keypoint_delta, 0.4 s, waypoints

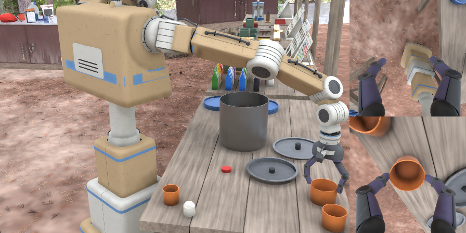R 445 665 1096, 0 100 0, -77 0 64, 77, tips 0 -48 146, 0 46 147. L -121 469 1912, 0 100 0, 89 0 -46, 99, tips 0 58 146, 0 -57 147. Base. Camera 722, -1 36 93, 100 3 0

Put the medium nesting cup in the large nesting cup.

R499477506484500513513500487t500525497i500463492 L500500500496500502504500498t500500500i500500500 B500499500
